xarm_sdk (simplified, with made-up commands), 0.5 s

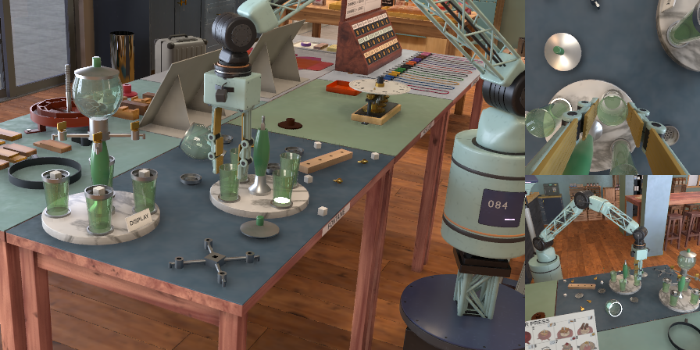R 532 -788 110, -1 0 -100, -35 -94 0, 56. Camera 2210 -547 738, -93 -9 -36, -11 99 5
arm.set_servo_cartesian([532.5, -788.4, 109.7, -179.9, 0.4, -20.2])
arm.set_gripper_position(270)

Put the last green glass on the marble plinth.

arm.set_servo_cartesian([532.4, -788.2, 107.1, -179.9, 0.4, -20.2])
arm.set_gripper_position(344)
